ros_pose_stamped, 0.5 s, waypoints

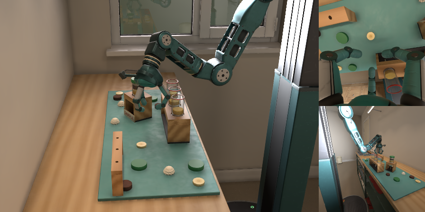R 503 134 165, 3 2 -100, -66 -75 -3, 52, tips 0 -34 139, 30 17 139, -29 17 139. Base. Camera 599 1333 703, -10 -91 -40, -99 11 0
pose: {position: {x: 0.5026, y: 0.1336, z: 0.1648}, orientation: {x: -0.935, y: 0.355, z: -0.009, w: 0.013}}
gripper: {position: 0.0521}
thumb: {thumb_x: 0.0000, thumb_y: -0.0345, thumb_z: 0.1392}
index: {index_x: 0.0299, index_y: 0.0173, index_z: 0.1394}
middle: {middle_x: -0.0294, middle_y: 0.0170, middle_z: 0.1390}
base: {forward: 0.0000, left: 0.0000, turn_left: 0.000}

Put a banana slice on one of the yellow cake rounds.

pose: {position: {x: 0.5388, y: 0.1527, z: 0.0459}, orientation: {x: -0.953, y: 0.302, z: 0.000, w: 0.001}}
gripper: {position: 0.0520}
thumb: {thumb_x: 0.0000, thumb_y: -0.0340, thumb_z: 0.1395}
index: {index_x: 0.0299, index_y: 0.0171, index_z: 0.1395}
middle: {middle_x: -0.0294, middle_y: 0.0169, middle_z: 0.1391}
